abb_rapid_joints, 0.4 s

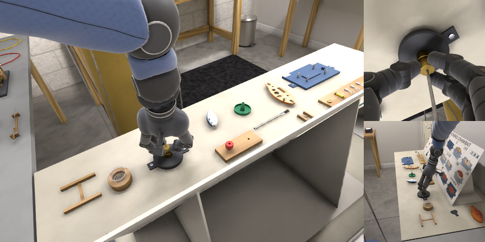R joints 93 36 -120 116 -62 7 -59, 547 -139 52, -29 10 -95, -67 -73 13, 8, tips 0 -16 176, 15 13 177, -15 16 178. Torso joints 831. Base. Camera 913 -294 484, -65 37 -66, 57 82 -10
MoveAbsJ [92.9,36.0,-119.7,116.4,-61.8,7.4,-59.0], vmax, fine, tool0;
g_MoveTo 7.9;
Set_thumb [0.0,-15.8,175.7];
Set_index [15.2,13.4,176.9];
Set_middle [-15.2,15.9,177.6];
Set_torso [831.1];
Set_base [0.0,0.0,0.0];

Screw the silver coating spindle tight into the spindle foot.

MoveAbsJ [87.2,47.6,-114.4,123.5,-54.0,-5.5,-15.3], vmax, fine, tool0;
g_MoveTo 0.0;
Set_thumb [0.0,5.9,165.4];
Set_index [15.2,-1.8,170.3];
Set_middle [-15.2,-2.1,170.0];
Set_torso [835.2];
Set_base [-0.1,0.1,0.0];
